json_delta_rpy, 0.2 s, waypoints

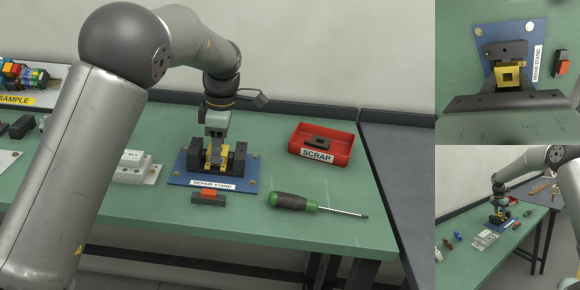R 575 -180 45, 0 0 -100, -100 0 0, 47. Camera -161 -262 535, 84 9 -54, 14 -99 4

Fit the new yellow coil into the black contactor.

{"arm": {"position": {"x": 0.0, "y": 0.0, "z": -4.0}, "grip": 0.34}}
